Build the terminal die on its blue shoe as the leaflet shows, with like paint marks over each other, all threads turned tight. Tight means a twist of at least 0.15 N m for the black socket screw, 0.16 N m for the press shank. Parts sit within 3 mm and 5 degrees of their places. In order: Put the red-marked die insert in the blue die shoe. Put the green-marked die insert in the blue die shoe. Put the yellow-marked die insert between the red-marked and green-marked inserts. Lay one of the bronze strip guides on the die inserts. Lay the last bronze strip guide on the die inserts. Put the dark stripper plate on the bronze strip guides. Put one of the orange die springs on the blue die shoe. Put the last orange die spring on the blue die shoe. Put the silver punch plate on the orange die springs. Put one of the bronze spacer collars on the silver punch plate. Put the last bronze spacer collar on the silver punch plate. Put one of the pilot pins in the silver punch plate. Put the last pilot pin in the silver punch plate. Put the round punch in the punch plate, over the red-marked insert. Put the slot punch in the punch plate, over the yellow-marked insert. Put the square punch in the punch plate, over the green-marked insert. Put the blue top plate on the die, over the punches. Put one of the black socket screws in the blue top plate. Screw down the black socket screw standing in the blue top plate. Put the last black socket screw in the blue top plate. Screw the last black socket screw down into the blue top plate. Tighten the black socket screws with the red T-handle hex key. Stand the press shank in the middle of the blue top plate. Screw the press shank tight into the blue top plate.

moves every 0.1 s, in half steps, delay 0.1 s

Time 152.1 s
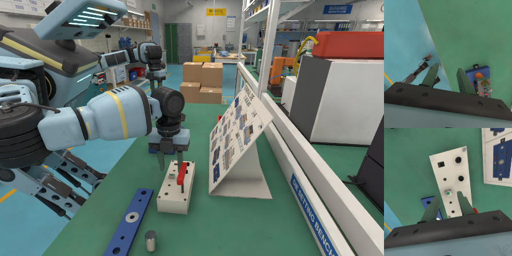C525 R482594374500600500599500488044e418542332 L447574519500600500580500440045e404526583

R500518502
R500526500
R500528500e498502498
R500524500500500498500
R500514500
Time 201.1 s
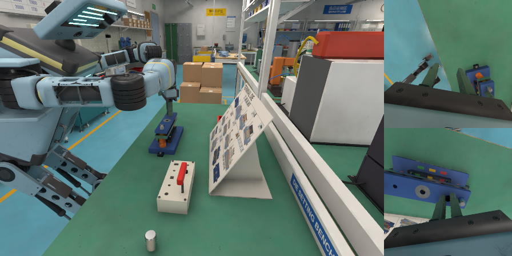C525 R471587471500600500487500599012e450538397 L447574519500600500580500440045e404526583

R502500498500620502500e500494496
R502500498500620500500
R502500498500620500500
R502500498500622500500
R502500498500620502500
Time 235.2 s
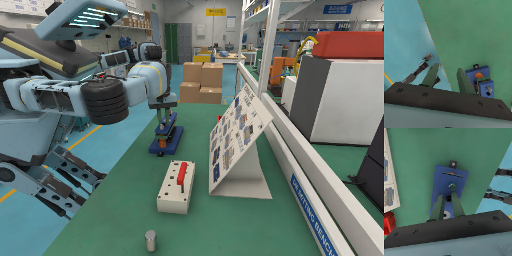C525 R468586441500600501409500459019e445537368 L448574519500600500580500440045e404527583

R498502500498382498500e500498502
R500500500498380498500
R502498500500380498500
R500500500500380498500
R500500500500380498500
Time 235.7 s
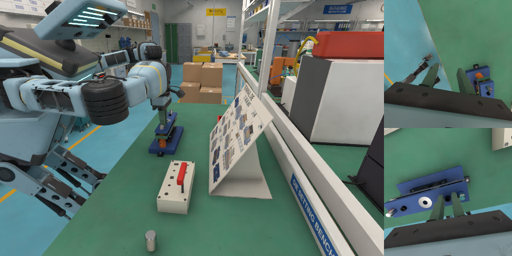C525 R468586441500600500506500400019e445537368 L447574519500600500580500440045e404526583

R500500500500382498500e500496500
R500500500500382498500
R500500500500382498500
R500500500500382498500
R500500500498382498500
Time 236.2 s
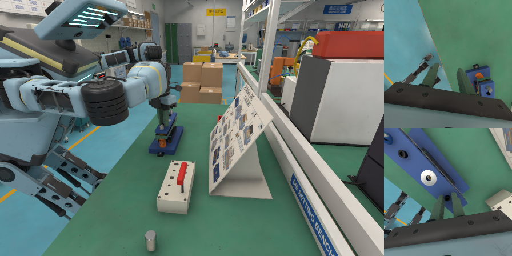C525 R468586441500600501592500461019e445538368 L447574519500600500580500440045e404527583

R500500500498382498500e500496500
R500500500500380500500
R500500500500382500500
R500502500500382498500
R500500500500382498500
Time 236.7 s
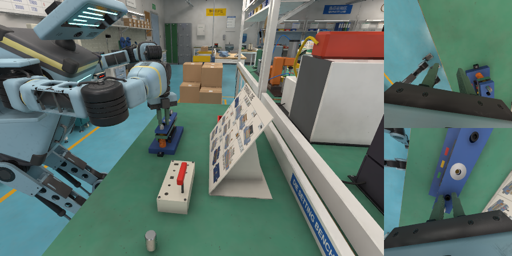C525 R468586441500600501583500556019e445538368 L447574519500600500580500440045e404526583

R500500500498380498500e500496500
R500500500498382498500
R500500500500382498500
R500500500500382500500
R500500500498382498500
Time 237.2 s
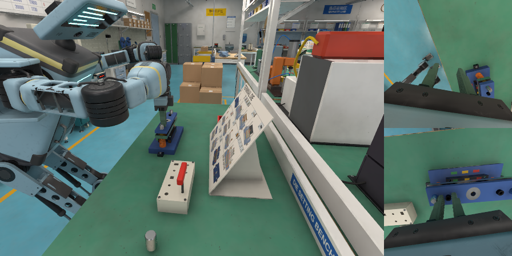C525 R468586441500600501476499597019e445538368 L447574519500600500580500440045e404526583

R500500500498380498500e500496500
R500500500500396498488
R500500500500480500500
R500500500500570502500
R502502498500612502500
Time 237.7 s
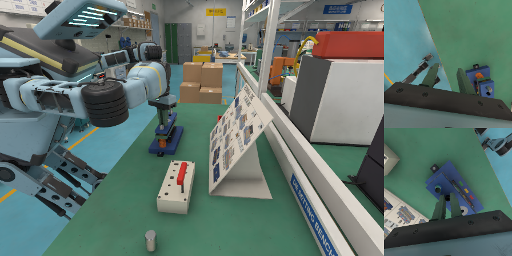C525 R467586441500600501419500559012e445538368 L447574519500600500580500440045e404526583

R502502498500620502500e500496500
R502502498500620502500
R502502498500620502500
R502502498500622502500
R502502498500620500500e500496500
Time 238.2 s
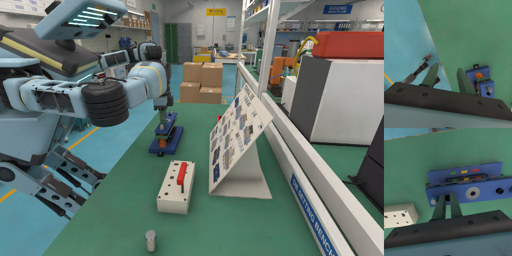C525 R467586441500600501513500599012e445538368 L447574519500600500580500440045e404526583

R502502498500620500500
R502502498500622502500
R502502498500620502500
R502502498500620500500e500496500
R502502498500622500500
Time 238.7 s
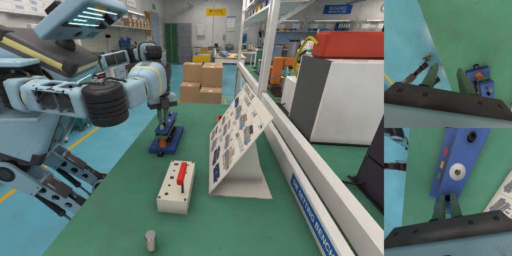C525 R467586441500600501597500522012e445538368 L447574519500600500580500440045e404526583

R502502498500620502500
R502502498500620502500
R502502498500620502500e500494500
R502502498500618500500
R502502498500620500500
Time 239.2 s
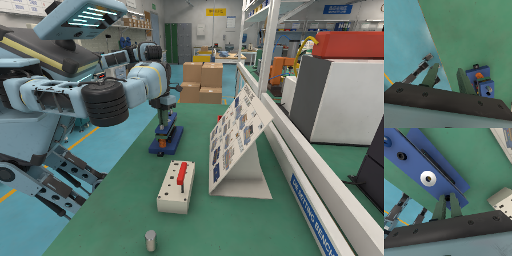C525 R467586441500600501564501423012e445537368 L447574519500600500580500440045e404527583

R502502498500622502500
R502502498500620502500
R502502498500618502500e500494500
R502502498500620502500
R502502498500622502500
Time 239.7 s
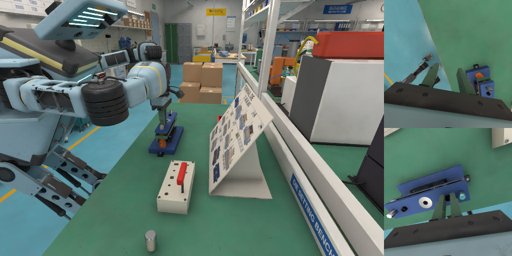C525 R467586441500600501470500405012e445537368 L447574519500600500580500440045e404527583

R502502498500620502500
R502502498500620502500
R502502498500602500510
R502500498500522500507e500494502
R502500500500440500500
